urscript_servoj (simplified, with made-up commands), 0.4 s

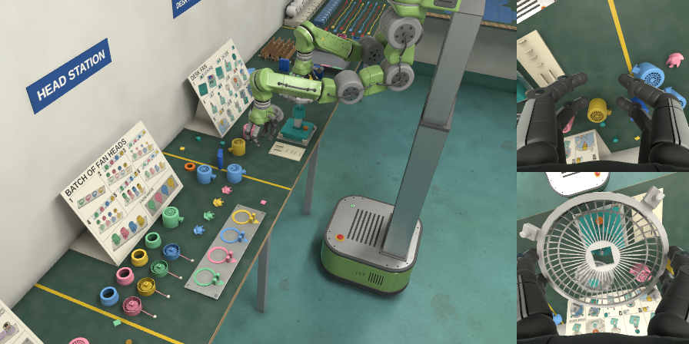R joints -41 2 55 60 111 159 73, 426 99 217, 0 0 -100, 21 98 0, 126, tips 19 -85 140, 18 86 139, -18 86 139, -18 -86 139. L joints 26 -8 67 44 135 127 -5, 481 397 148, 0 0 -100, 39 92 0, 39, tips 19 28 146, 18 -28 146, -18 -28 146, -18 28 146. Torso joints 789. Base. Camera -54 1752 1197, 28 -71 -64, -92 -39 3
right: servoj([-0.7094, 0.0283, 0.9589, 1.0489, 1.9292, 2.7711, 1.2783])
right: rq_move(0)
right: set_thumb([0.019, -0.085, 0.140])
right: set_index([0.018, 0.086, 0.139])
right: set_middle([-0.018, 0.086, 0.139])
right: set_ring([-0.018, -0.086, 0.139])
left: servoj([0.4603, -0.1441, 1.1668, 0.7617, 2.3503, 2.2214, -0.0853])
left: rq_move(176)
left: set_thumb([0.019, 0.028, 0.146])
left: set_index([0.018, -0.028, 0.146])
left: set_middle([-0.018, -0.028, 0.146])
left: set_ring([-0.018, 0.028, 0.146])
set_torso([0.789])
set_base([0.000, 0.000, 0.0000])

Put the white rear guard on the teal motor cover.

right: servoj([-0.7095, 0.0241, 0.8497, 1.0948, 2.0870, 2.5880, 1.4368])
right: set_thumb([0.019, -0.070, 0.147])
right: set_index([0.018, 0.070, 0.146])
right: set_middle([-0.018, 0.066, 0.147])
right: set_ring([-0.018, -0.069, 0.146])
left: servoj([0.4603, -0.1448, 1.1727, 0.7603, 2.3462, 2.2279, -0.0895])
left: rq_move(175)
left: set_thumb([0.019, 0.027, 0.146])
left: set_index([0.018, -0.027, 0.146])
set_torso([0.787])
